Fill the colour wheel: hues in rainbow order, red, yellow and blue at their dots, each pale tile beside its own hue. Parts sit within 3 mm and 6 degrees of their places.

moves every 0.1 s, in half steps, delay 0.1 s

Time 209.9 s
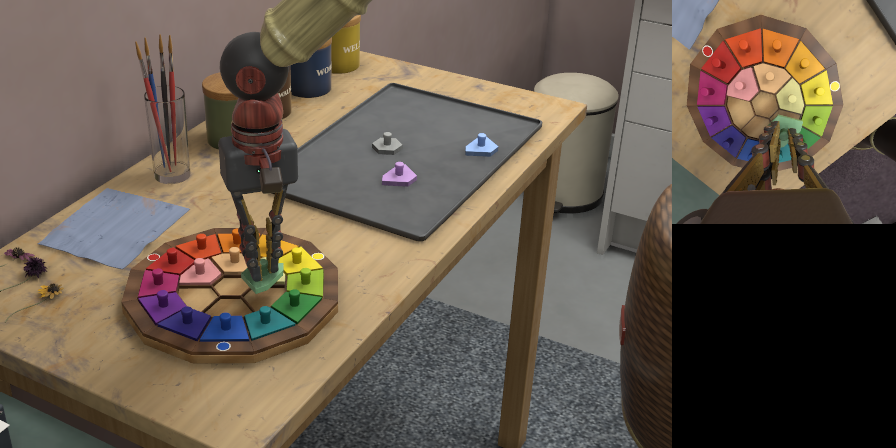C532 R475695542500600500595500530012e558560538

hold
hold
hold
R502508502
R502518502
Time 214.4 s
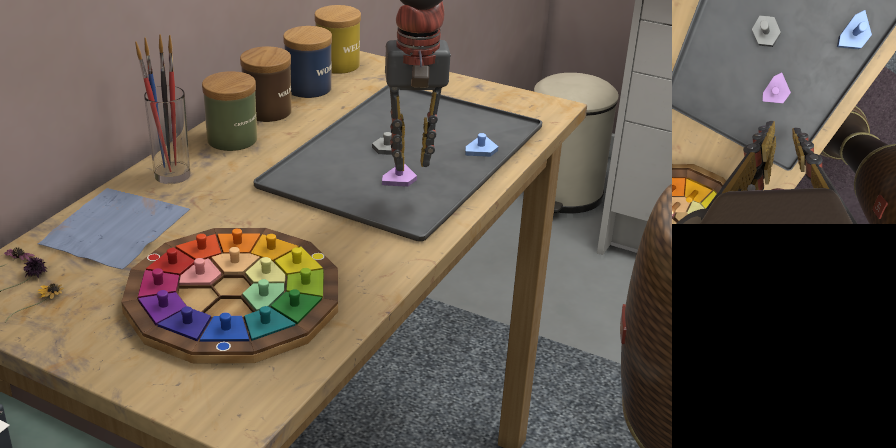C532 R531693615500600499600500502027e588546571

R589498609502514498500
R587496608502512498500
R581496604502512498500
R573496594502510498500
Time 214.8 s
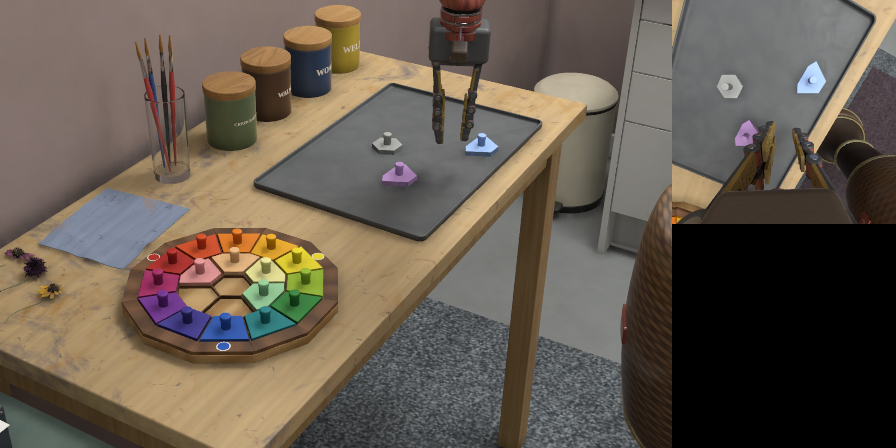C532 R549693637499600499600501493027e596547582

R562498580502510498500
R548496561
R535496543502504498500
R523502525
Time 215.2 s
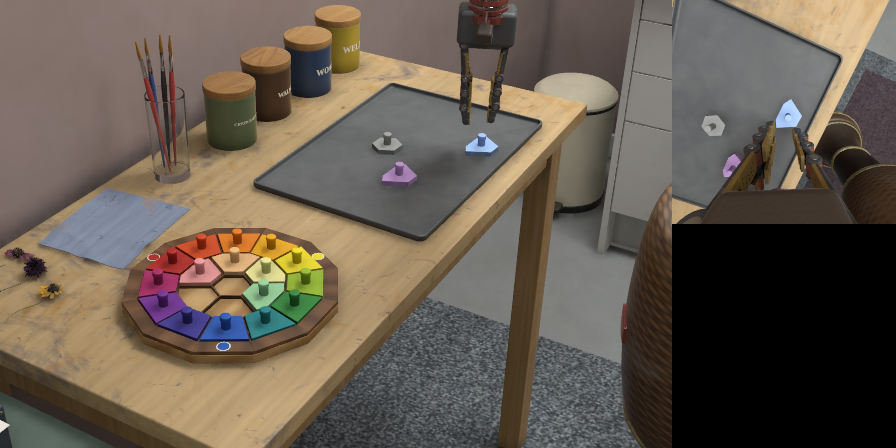C532 R560693652500600499599500487027e602549590

R512508512502502500500
R504516502
R502520498
R500520498
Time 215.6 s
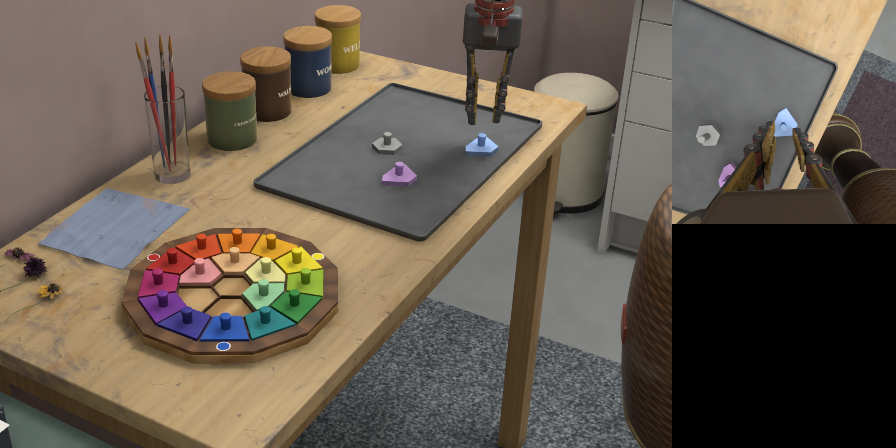C532 R562696655500600500599500486027e602550593

R500518498
hold
R502502498
R502496498
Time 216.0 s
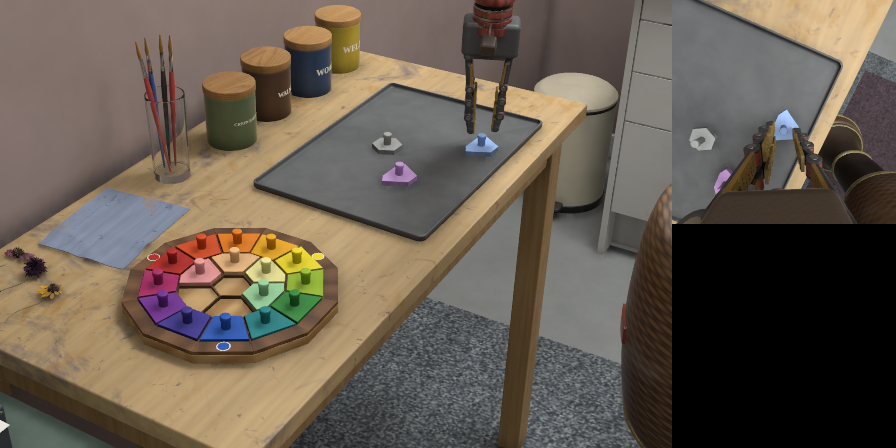C532 R562700655500600500599500486027e601553595

hold
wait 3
R502496496
R502496494
hold
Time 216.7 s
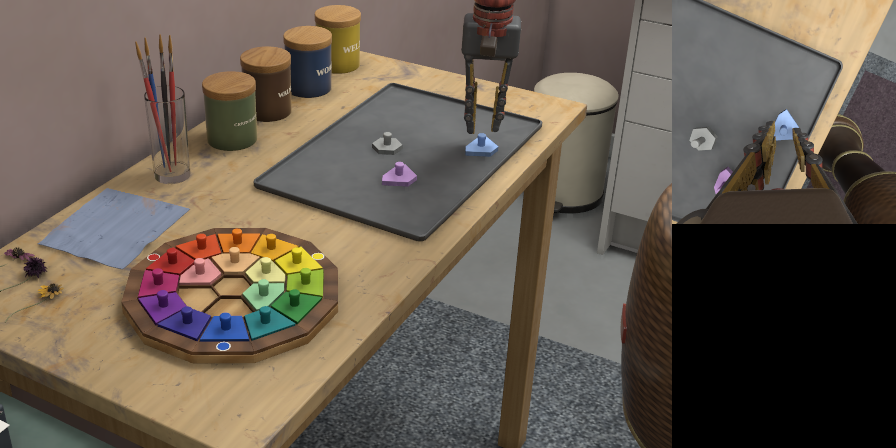C532 R562700655500600500599500486027e601553595

hold
hold
R500506498
R502518496
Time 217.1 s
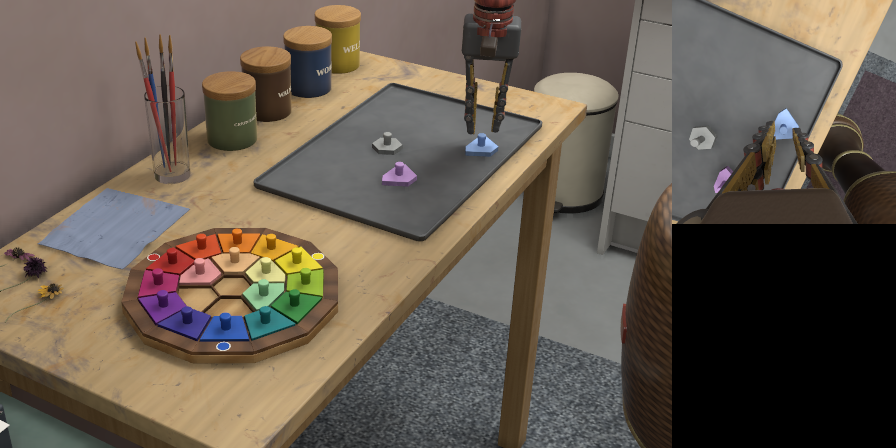C532 R562700654500600500599500486027e601552594

R502526496
R502524496
R502518498
R502510498
